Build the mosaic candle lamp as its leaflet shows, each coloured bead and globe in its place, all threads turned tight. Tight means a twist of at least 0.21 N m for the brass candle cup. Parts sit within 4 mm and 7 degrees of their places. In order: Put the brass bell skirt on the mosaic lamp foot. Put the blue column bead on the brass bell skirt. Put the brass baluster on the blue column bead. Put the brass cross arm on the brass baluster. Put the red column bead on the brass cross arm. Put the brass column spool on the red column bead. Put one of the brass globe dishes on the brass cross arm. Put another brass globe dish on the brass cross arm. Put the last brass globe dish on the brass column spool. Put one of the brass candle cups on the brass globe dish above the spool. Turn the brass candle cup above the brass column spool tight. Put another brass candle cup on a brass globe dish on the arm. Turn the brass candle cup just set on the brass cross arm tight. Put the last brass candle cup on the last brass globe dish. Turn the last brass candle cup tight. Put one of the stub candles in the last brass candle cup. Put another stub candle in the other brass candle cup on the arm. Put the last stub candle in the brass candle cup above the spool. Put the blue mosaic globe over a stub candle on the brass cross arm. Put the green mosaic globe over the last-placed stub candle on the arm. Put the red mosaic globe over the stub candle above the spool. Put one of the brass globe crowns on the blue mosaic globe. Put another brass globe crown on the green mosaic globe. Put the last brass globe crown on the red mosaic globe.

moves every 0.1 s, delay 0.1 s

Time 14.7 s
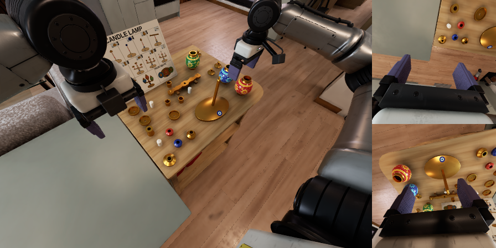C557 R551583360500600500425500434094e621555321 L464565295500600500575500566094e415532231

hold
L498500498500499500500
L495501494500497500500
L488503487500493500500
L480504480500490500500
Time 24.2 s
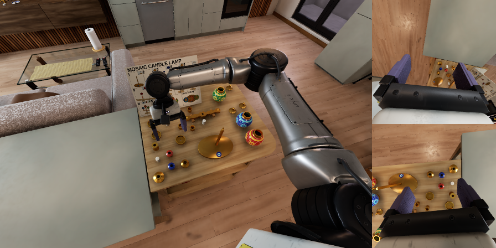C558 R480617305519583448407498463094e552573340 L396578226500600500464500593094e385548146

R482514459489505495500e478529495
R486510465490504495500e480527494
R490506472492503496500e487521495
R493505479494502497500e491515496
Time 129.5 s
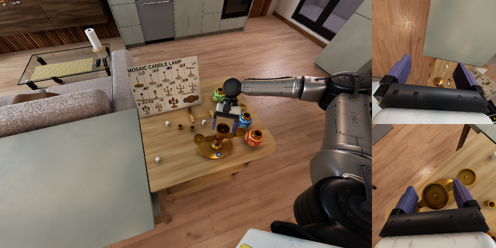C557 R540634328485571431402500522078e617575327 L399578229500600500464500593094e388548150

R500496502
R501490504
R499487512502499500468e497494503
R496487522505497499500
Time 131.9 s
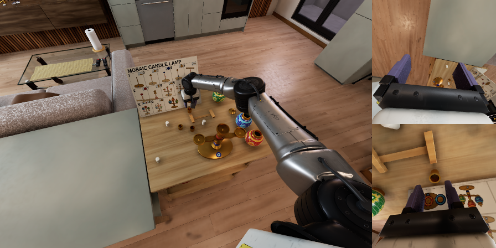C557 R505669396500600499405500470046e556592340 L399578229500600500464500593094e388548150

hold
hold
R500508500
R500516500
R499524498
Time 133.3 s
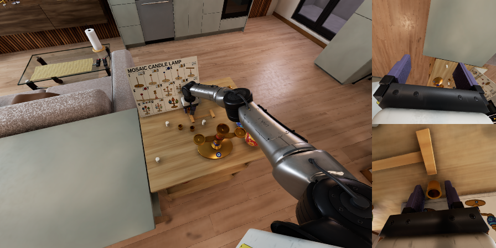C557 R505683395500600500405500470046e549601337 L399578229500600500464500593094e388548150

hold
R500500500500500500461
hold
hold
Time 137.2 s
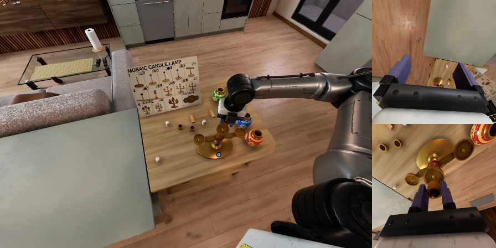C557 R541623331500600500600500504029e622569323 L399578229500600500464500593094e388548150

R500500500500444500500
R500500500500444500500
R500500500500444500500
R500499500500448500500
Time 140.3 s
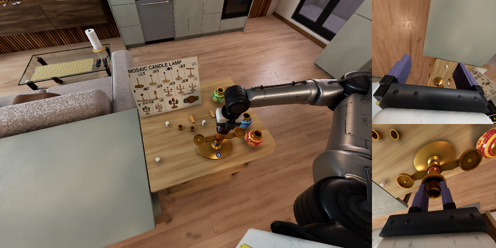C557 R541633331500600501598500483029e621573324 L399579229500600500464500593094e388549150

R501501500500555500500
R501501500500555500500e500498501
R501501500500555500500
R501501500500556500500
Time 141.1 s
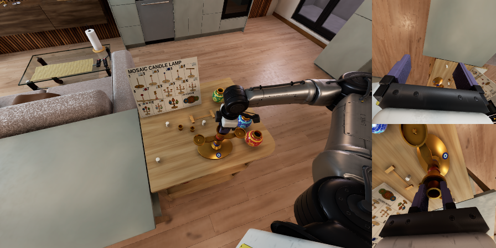C557 R541634331501600500476500403029e621573324 L399580229500600500464500593094e388549150

R501500500500555500500
R501500500500555500500
R501501500500555500500
R501501500500556500500e501497500
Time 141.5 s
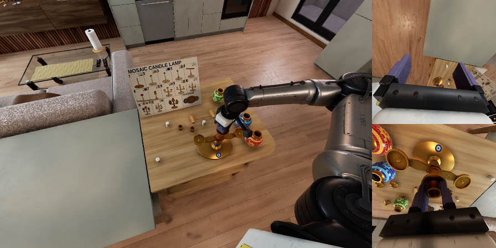C557 R541634331501600500413500450029e621574324 L399580229500600500464500593094e388549150

R501501500500556500500
R501501500500555500500
R500501500500555500500
R500501500500555500500
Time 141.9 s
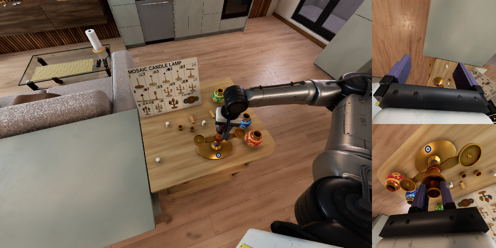C557 R539634333500600499402500520029e619573326 L397580232500600500465500594094e385549152

R500501500500555500500
R500501500500555500500
R500500500500552500500
R500500500500533500500
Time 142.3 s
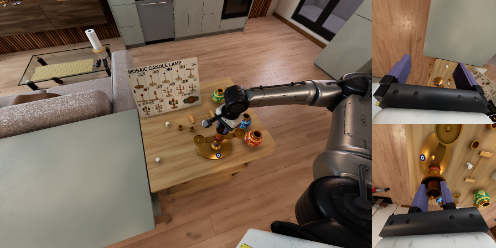C557 R539634333500600499456500590029e620574326 L397580232500600500465500594094e385549152

R500500500500512500500
R500500500500502500500
hold
R500501500500500500510
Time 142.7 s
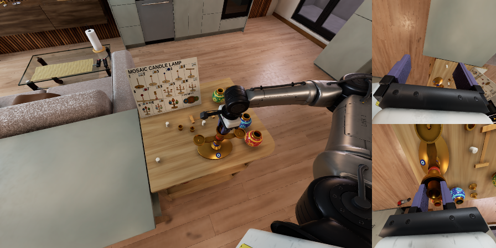C557 R539634333499600500474500597029e620574326 L397580232500600500465500594094e385549152

R500501500500500500509
hold
hold
hold
hold
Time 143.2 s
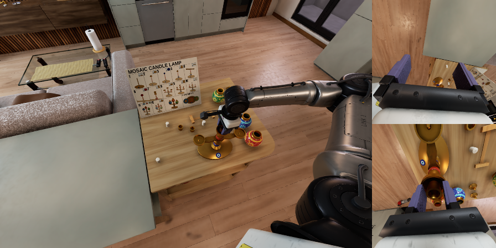C557 R539634333499600500475500597038e620574326 L397580232500600500465500594094e385549152

R500499500500496500500
R500499500500477500500
R500500500500457500500
R500500500500447500500
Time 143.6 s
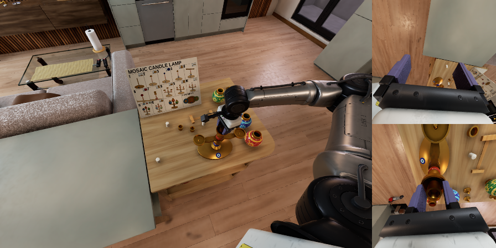C557 R539634333500600499453500588038e620574326 L397580232500600500465500594094e385549152

R500500500500444500500
R500500500500444500500
R500500500500445500500
R500500500500445500500
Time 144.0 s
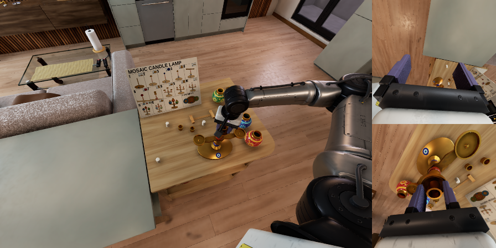C557 R539634333500600499401500516038e620574326 L397580232500600500465500594094e385549152

R500500500500444500500
R500500500500444500500
R500500500500445500500
R500500500500445500500
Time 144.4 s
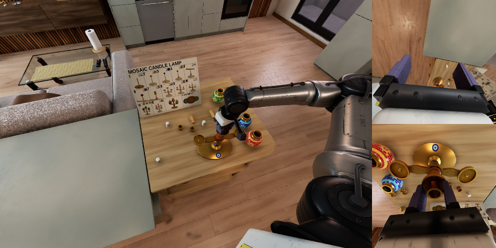C557 R539634333500600500421500439038e620574326 L397580232500600500465500594094e385549152

R500500500500444500500
R500500500500445500500
R500500500500445500500e500497501
R500500500500444500500
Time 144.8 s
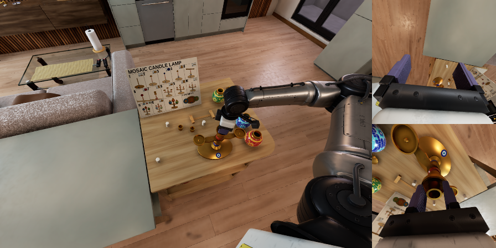C557 R539634333501600500491500400038e619574326 L397580232500600500465500594094e385548152

R500499500500444500500
R500500500500445500500
R500500500500445500500
R500500500500444500500
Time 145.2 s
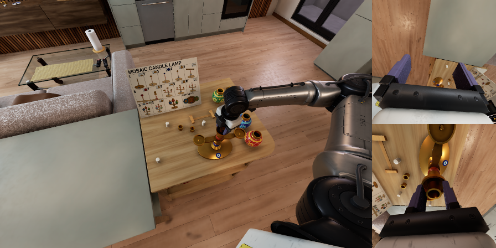C557 R539634333500600500567500426038e619574326 L397580232500600500465500594094e385549152

R500500500500444500500
R500500500500444500500
R500500500500444500500
R500500500500445500500
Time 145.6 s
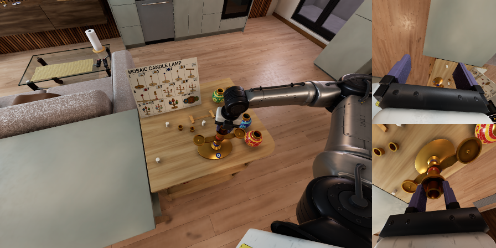C557 R539634333500600500600500500038e620574326 L397580232500600500465500594094e385549152

R500500500500445500500
R500500500500445500500
R500500500500445500500
R500500500500444500500e500497501
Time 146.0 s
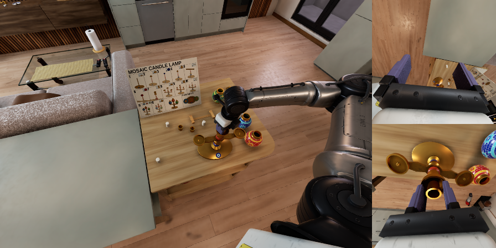C557 R539634333500600500576500565038e620574326 L397580232500600500465500594094e385549152

R500500500500448500500
R500499500500467500500
R500500500
hold
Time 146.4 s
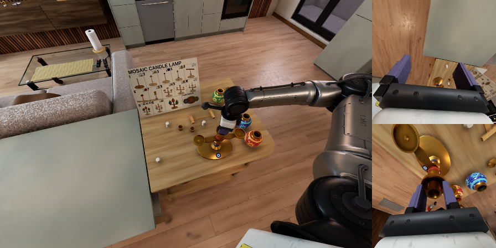C557 R539634333500600500525500597038e620574326 L397580232500600500465500594094e385549152

hold
R500500500500500500462
hold
hold
hold
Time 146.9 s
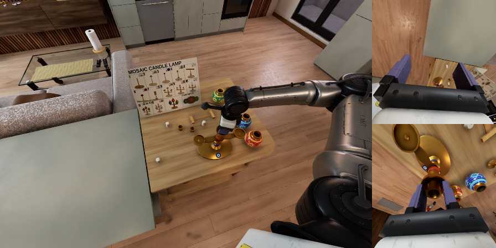C557 R539634333500600500525500597030e619574326 L397580232500600500465500594094e385549152

hold
hold
R500500500500504500500
R500500500500523500500
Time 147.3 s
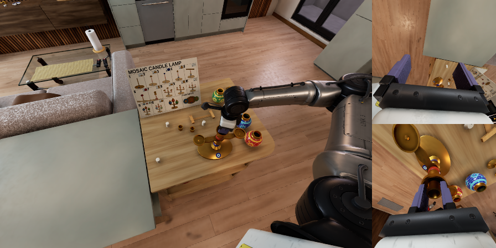C557 R539634333500600500527500596029e620574326 L397580232500600500465500594094e385549152

R500500500500543500500
R500500500500553500500
R500500500500555500500
R500500500500556500500
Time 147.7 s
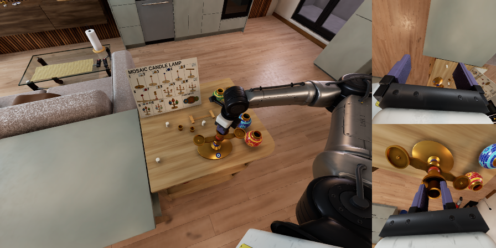C557 R539634333500600500583500555029e619574326 L397580232500600500465500594094e385549152

R500500500500556500500
R500500500500556500500
R500500500500556500500
R500500500500555500500
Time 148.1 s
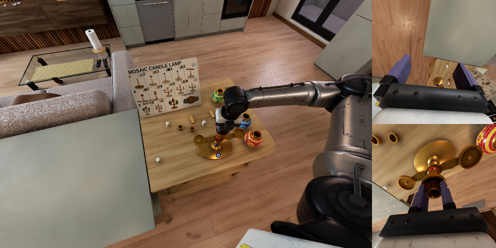C557 R539634333500600500597500476029e619574326 L397580232500600500465500594094e385549152

R500500500500555500500
R501500500500556500500e501497501
R501500500500556500500
R501500500500556500500
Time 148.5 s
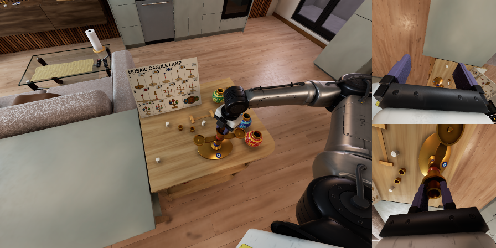C557 R539634333500600500548500412029e619574326 L397580232500600500465500594094e386549152

R501500500500556500500
R501500500500556500500
R501500500500555500500
R501500500500555500500
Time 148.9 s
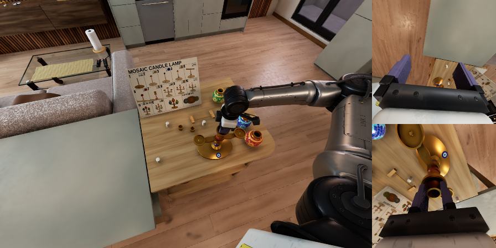C557 R539634333500600500468500405029e620574326 L397580232500600500465500594094e386548152

R501500500500556500500
R501500500500556500500
R501500500500556500500
R501500500500555500500
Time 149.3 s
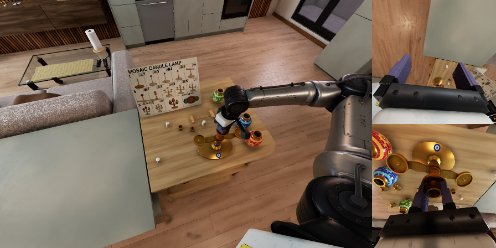C557 R539634333500600500409500459029e620574326 L397580232500600500465500594094e386548152

R501500500500555500500
R500500500500556500500e500498501
R500500500500556500500
R500500500500556500500
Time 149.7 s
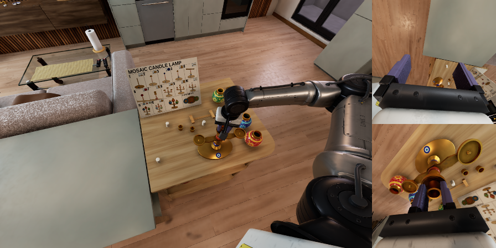C557 R539634333500600500408500539029e620574326 L397580232500600500465500594094e385548152

R500500500500555500500
R500500500500555500500
R500500500500552500500
R500500500500533500500
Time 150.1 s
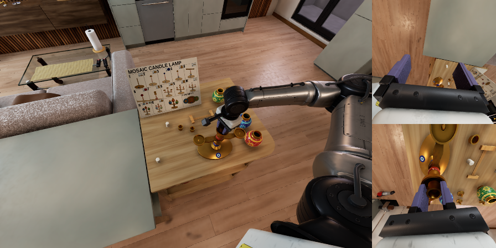C557 R539634333500600500464500593029e620574326 L397580232500600500465500594094e385549152

R500500500500512500500
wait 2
R500500500500500500510
R500500500500500500509
hold
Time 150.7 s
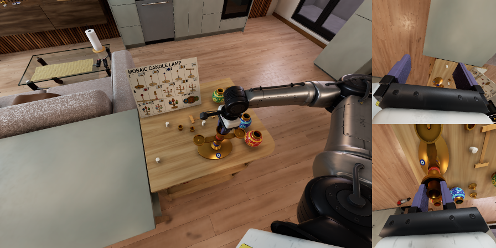C557 R539634333500600500474500597029e620574326 L397580232500600500465500594094e385549152

hold
hold
hold
R500500500500496500500
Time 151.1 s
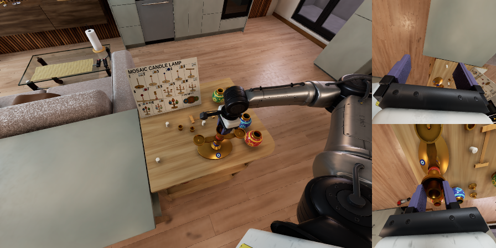C557 R539634333500600500474500597038e620574326 L397580232500600500465500594094e385549152

R500500500500477500500
R500500500500457500500
R500500500500447500500
R500500500500444500500
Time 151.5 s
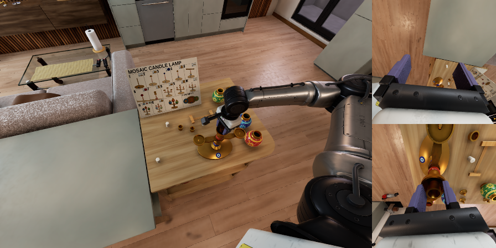C557 R539634333500600500437500577038e620575326 L397580232500600500465500594094e385549152

R500500500500444500500
R500500500500445500500e499496502
R500500500500445500500
R500500500500444500500
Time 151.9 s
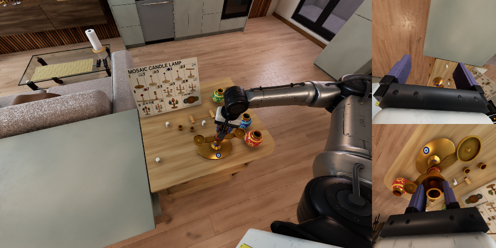C557 R539634333500600500400500506038e619574326 L397580232500600500465500594094e385549152

R501501499500444500500
R500500500500445500500
R500499500500445500500
R500500500500444500500
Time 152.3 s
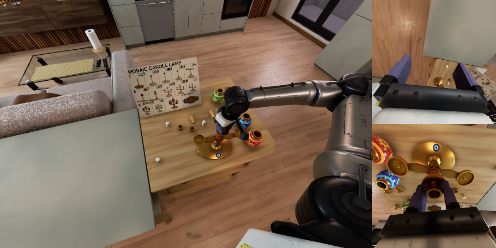C557 R539634333500600500428500431038e620574326 L397580232500600500465500594094e385549152

R500500500500444500500
R500500500500445500500
R500500500500445500500
R500500500500444500500
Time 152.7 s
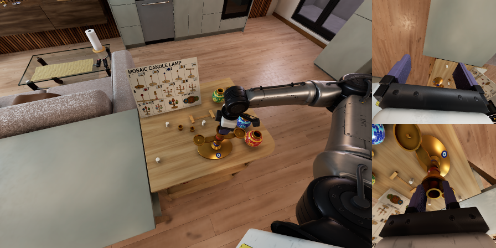C557 R539634333500600500502500400038e620574326 L397580232500600500465500594094e385549152

R500500500500444500500
R500500500500445500500
R500500500501445500500
R500500500501444500500
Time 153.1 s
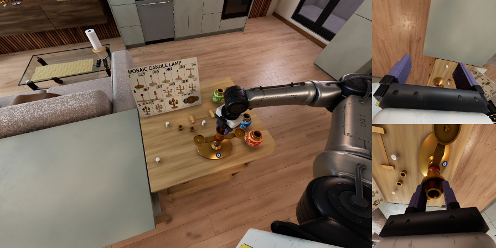C557 R539634333500600500575500433038e620574326 L397580232500600500465500594094e385549152

R500500500500444500500
R500500500500444500500e499496502
R500500500500445500500
R500499501500445500500
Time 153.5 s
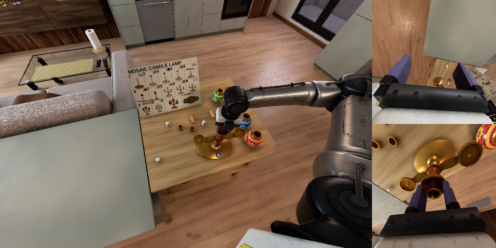C557 R539634333500600500599500510038e619573326 L397580232500600500465500594094e385548152

R500501500500445500500
R500500500500444500500
R500500500500444500500
R500500500500448500500
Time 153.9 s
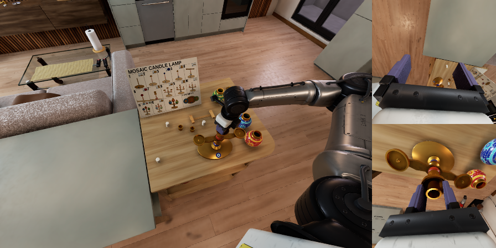C557 R539634333500600500560500580038e619573326 L397580232500600500465500594094e385549152

R500500500500467500500
hold
hold
hold
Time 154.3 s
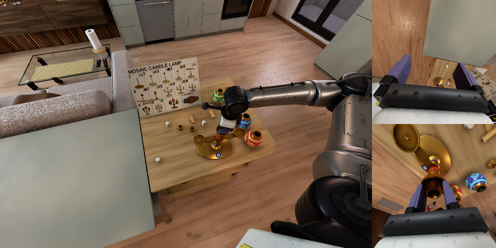C557 R539634333500600500525500597038e619573326 L397580232500600500465500594094e385549152

R500500500500500500462
hold
hold
hold
hold
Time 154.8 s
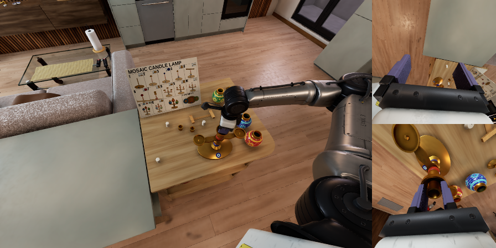C557 R539634333500600500525500597030e619573326 L397580232500600500465500594094e385549152

hold
R500500500500512500500
R500500500500534500500
R500500500500550500500
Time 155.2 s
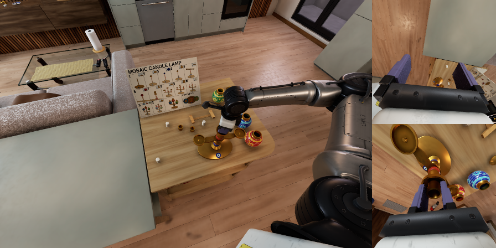C557 R539634333500600500546500589030e619574326 L397580232500600500465500594094e385549152

R500500500500555500500
R500500500500556500500
R500500500500556500500
R500500500500556500500
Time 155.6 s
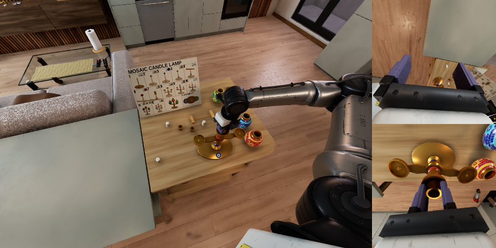C557 R539634333500600500593500537030e619574326 L397580232500600500465500594094e385549152

R500500500500556500500
R500500500500555500500
R500500500500555500500
R501500500500556500500e500497501
